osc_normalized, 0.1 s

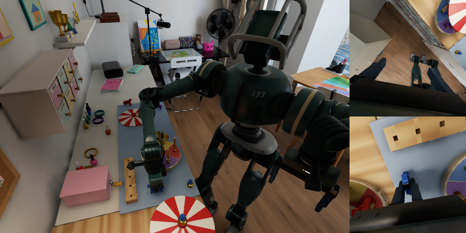R 518 -99 53, -1 0 -100, -53 -85 0, 16. L 344 303 268, 0 0 -100, 0 -100 0, 110. Base. Camera 795 296 744, -57 -58 -58, -71 70 -1

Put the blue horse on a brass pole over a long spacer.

[-0.016, -0.026, 0.044, -0.008, 0.004, -0.174, 1.00, 0.000, 0.000, 0.000, 0.000, 0.000, 0.000, -1.00, 0.000, 0.000, 0.000]
